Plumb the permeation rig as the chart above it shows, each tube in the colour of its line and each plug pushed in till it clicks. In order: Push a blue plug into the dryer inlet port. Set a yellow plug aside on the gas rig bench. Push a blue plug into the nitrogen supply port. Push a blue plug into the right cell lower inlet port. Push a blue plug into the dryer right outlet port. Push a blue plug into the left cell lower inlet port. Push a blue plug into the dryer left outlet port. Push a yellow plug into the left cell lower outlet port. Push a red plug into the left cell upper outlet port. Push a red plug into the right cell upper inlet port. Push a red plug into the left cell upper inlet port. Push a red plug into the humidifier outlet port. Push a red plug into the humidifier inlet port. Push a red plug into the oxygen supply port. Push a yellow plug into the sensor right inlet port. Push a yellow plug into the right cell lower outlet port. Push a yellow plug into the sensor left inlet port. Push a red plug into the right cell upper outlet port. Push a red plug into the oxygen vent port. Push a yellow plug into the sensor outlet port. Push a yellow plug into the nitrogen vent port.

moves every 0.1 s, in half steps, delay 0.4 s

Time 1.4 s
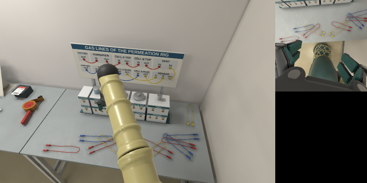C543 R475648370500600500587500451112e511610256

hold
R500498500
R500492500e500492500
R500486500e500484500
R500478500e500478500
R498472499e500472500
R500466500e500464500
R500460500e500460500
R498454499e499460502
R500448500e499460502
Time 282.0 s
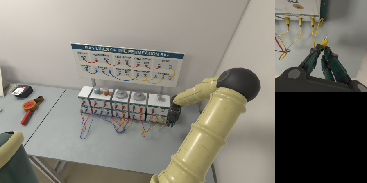C543 R570730411500600500592500461013e580577340

R499504519
R501500508
hold
hold
hold
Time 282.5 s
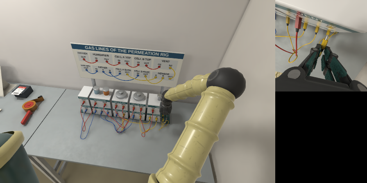C543 R557730423500600500599500485013e577582346

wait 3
R497498500
hold
R497498500
hold
hold
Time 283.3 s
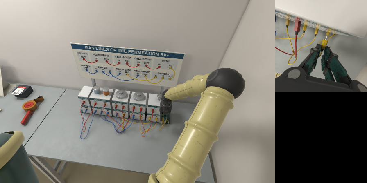C543 R557731425500600500599500485013e577582347

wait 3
R502500507497496500500
R505502514496494499500
R504502518
R503500517
R501498516
R500498517
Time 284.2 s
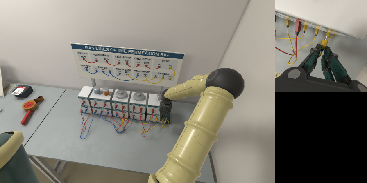C543 R557731425500600500599500486013e577583347

R502498521503500500500e505512504
R503498522e506510502
R501498518
R500498510
R499498504
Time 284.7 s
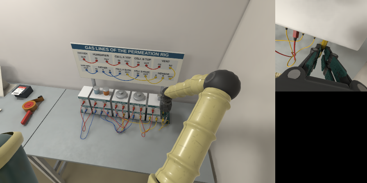C543 R558731430500600498599500487013e577586350

R498498499502500501500
hold
R497498498
hold
hold
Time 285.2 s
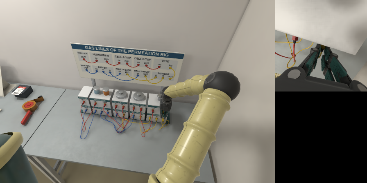C543 R558731431500600498599500487013e577587350

R497498498500500500515
R497498498500500500512
hold
hold
R501494498
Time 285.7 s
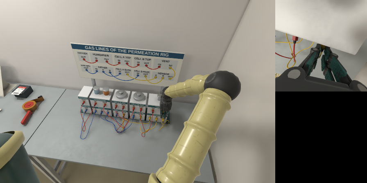C543 R558731431499600498599500487013e578587350

R500488497
R496476492
R491462486
R479450475500500500524
R466440462
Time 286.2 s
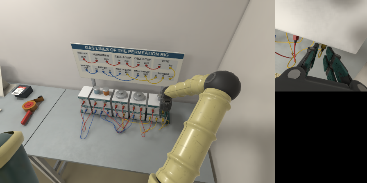C543 R558731431499600498599500487025e578587349

R452434450501498498500e488438459
R439432441
R431432435
R429434435500500500500
R433440439e476440455
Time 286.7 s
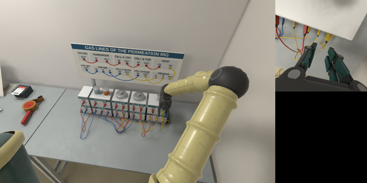C543 R554720426499600499599501487048e577577343

R443446446e481452459
R458458456e485462467
R470472470e489476477
R481484486e496488489
hold
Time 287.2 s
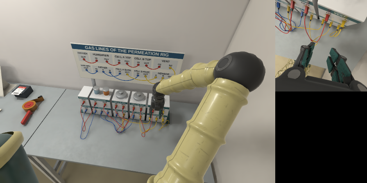C543 R536702409500600501599500487049e569558331

R498500499500500500500
hold
hold
hold
hold
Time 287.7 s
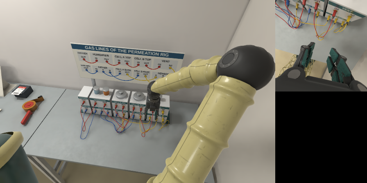C543 R529695402500600500599500487049e566552325

hold
hold
hold
hold
hold
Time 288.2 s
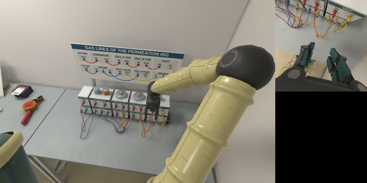C543 R529695402500600500599500487049e566552325

hold
hold
hold
hold
hold
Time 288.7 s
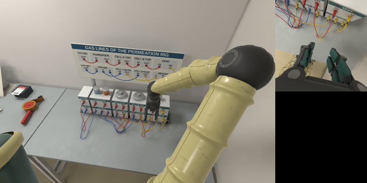C543 R529695402500600500599500487049e566552325

done
